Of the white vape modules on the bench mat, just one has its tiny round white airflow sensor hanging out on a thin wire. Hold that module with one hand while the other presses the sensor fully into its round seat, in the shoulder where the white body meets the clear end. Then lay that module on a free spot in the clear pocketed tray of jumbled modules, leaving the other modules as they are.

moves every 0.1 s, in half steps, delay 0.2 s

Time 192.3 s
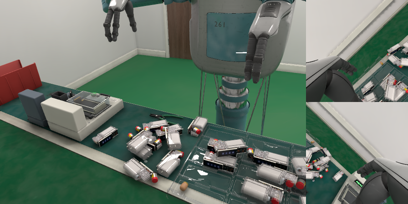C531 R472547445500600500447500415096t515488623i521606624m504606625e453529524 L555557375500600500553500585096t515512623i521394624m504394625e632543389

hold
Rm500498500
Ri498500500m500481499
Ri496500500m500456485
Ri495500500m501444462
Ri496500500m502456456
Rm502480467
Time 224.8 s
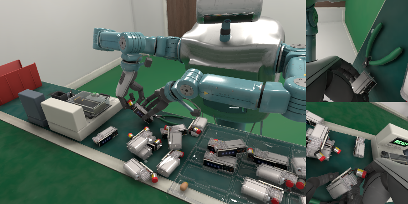C531 R477608426540591511415542468000t517540606i520551608m506543570e444563492 L483613420422561487509491401035t515478624i522427625m505428625e585581373

R504506500t501504498i501495497
R507508500m500500498
R507510500m500500497
R509512499t500505498i500494497 Lt504459483
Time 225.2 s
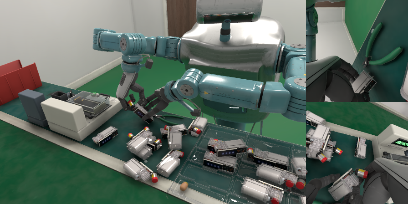C531 R478608425540591511415542468000t517540606i519551607m506544568e444563491 L483613420422561487509490401035t517477624i520427625m504428625e585581373

R510514501t501506498m500500497
R513516502t501507497i501493497m500501498
R514518501m500501498
R514520501t502508496i502492496
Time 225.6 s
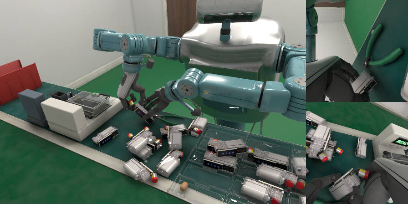C531 R478609425540591510415541468000t517540605i519551606m506544565e444563491 L483613420422561487509490401035t516478624i521427625m504428625e585580373

R516524500t502508497
R518526499
R518528499
R519528500504498500500
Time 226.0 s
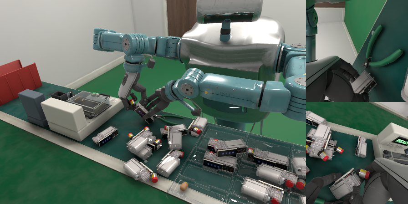C531 R479609425540591509414541468000t517540604i520551605m506545563e444564491 L483613421422561487509490401035t516477624i521427625m504428625e585580373

R518528499
Ri501492498
Lt504459483
hold
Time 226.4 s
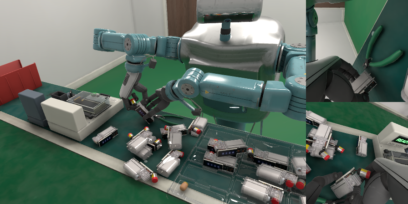C531 R480609425540591508414541469000t517540604i520551605m506545563e444564491 L483613421422561487509490401035t516477624i521427625m504428625e585580373

R515530498t500501503i498500503m500499511
hold
R516532500i498501503
R517534502
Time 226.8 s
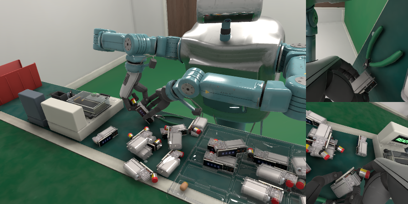C531 R480609426540591508414541469000t518540604i521550605m506545563e444564491 L484612420422561487509490401035t516477624i521427625m504428625e586580373

R517534502m500500501
R517536502
Rt501498502i500501502
Rt501502500i500498500m500500497
R498502497500500500500t502504499i501495499 L498502497500500500500
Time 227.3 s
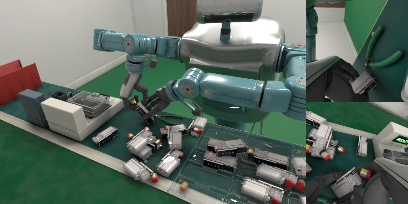C531 R481609426540591508414540469000t517541603i520551605m506544574e444564491 L484613421422561487509490401035t516477624i521427625m504428625e585580373

Ri500495501m500500497
Rm500500497
Rt502506498m500500497
Ri501495498m500500497
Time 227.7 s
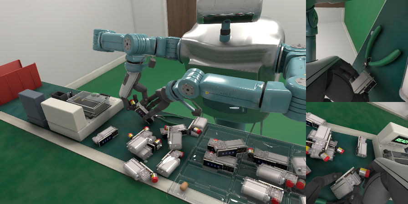C531 R480609425540591507414540469000t517540604i520551605m506544572e443564491 L483613420422561487509490401035t516477624i520427625m504428625e586580373

R503510501504498500500m500500497
R505518501508496498500m500500497
R503518501509496499500m500500497
R497510499m500500497
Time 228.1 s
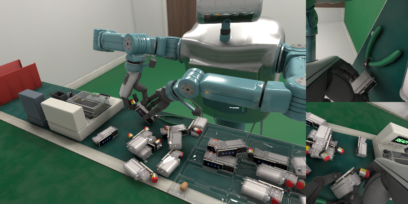C531 R480609425540591508414540469000t517540604i520551606m506544568e444564491 L484613420422561487509490401035t516477624i521427625m504428625e586580373

R492504498504498500500t501507498
R488498500m500501498
R488494503
R486496508t501507497i501494497m500501499 Lt503459482m501513495
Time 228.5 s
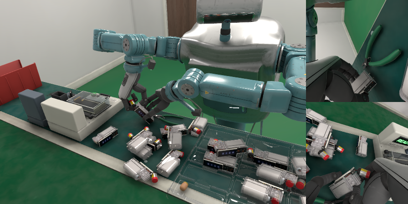C531 R479609425540591511415542469000t517540604i520550606m506544564e444564490 L483613420422561487509490401035t515477624i521427625m504428625e585580373

R490500511i501494497
R495502508 L500502500
Rt501507496i500493496
hold
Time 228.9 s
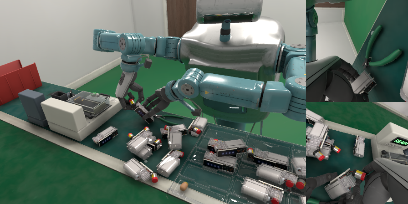C531 R477608426540591512415542469000t517541605i520551606m506545563e443564492 L483613420422561487509490401035t515477624i521427625m505428625e585580373

hold
R501502502489508497500t501506497i499495497 Lt507460483
R503502505475516494500t501501499i498500499m500499504
R502500508472520491500t501493501i498509501m500500507
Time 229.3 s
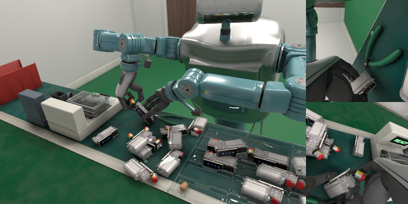C531 R477609427540591512415542469000t517541605i522550606m506545563e443564493 L483613420422561487509490401035t513477624i521427625m505427625e585580373

R503502505473520490500t501490502i499513501m500499510
R504502502473520490500i498511501m500499508
R504502502472520488500t500495501
R503502501475520485500
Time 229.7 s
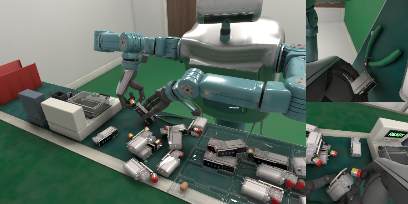C531 R477609427545589490413541472000t518536606i519557607m506544569e441568502 L483613420422561487509490401035t514477624i521427625m505427625e585580373

R503502498477520485500t500500499
R503502494481516488500i500499500
R507504491486510492500
R507506491492506495500
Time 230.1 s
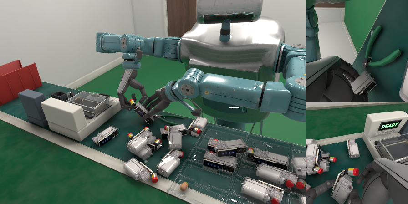C531 R478609426550580467414545477007t518531607i518563608m506543574e441572511 L483613420422561487509490401035t514477624i521427625m505427625e585580373

R505506492
hold
R501502497498500501500
Lt507459483m500514495
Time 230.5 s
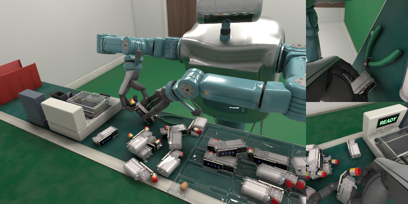C531 R480609424551575459414547479006t518531606i518562608m506543574e441573512 L483613420422561487509490401035t514477624i521427625m505427625e585580373

hold
hold
hold
Rt500502500i500497500
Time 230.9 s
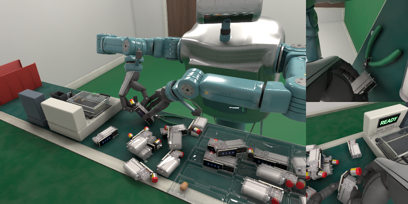C531 R480610424551575458414547479006t518531606i518562608m506543574e441573512 L483613420422561487509490401035t514477624i521427625m505427625e585580373

Rt500505500i501495500
hold
Rt500499500i501495500
Ri500495500
Ri500495500
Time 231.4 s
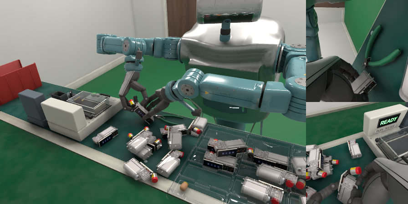C531 R480610424551575458414547479002t518534607i519558608m506543574e441573512 L483613420422561487509490401035t515477624i521427625m505427625e585580373

Ri500495500
Rt500503499i500499499
Rt500505498i500497498m500500498
Rt501507497i501496496m500500497
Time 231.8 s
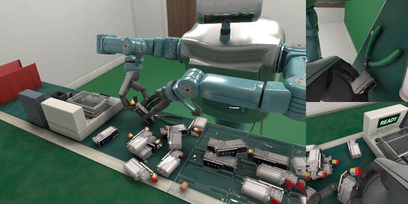C531 R480610424551575458414547479001t518532607i519553608m506543574e441573512 L483613420422561487509490401035t514477624i521427625m505427625e585580373

hold
Rt500505497i501494496m500500497
Rm500500497
Rm500500497
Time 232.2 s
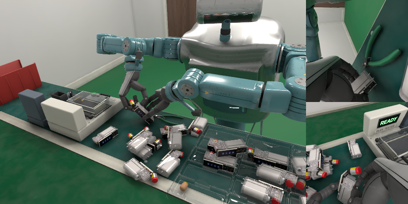C531 R480610424551575458414547479000t518534606i519555608m507543571e441573512 L483613420422561487509490401035t515477624i521427625m505427625e585580373

Lt507459482m500514495
Rm500500497
R499500498
R499498498
R497498499m500500497
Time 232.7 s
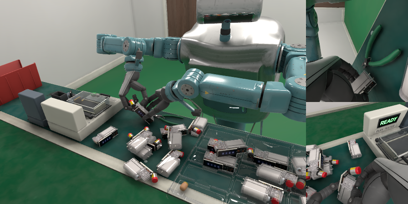C531 R480610424551575458414547479000t518534607i519555608m507543568e441573512 L483613420422561487509490401035t515477624i521427625m504428625e585580373

R497496499
hold
Rm500501499
Rm500501499
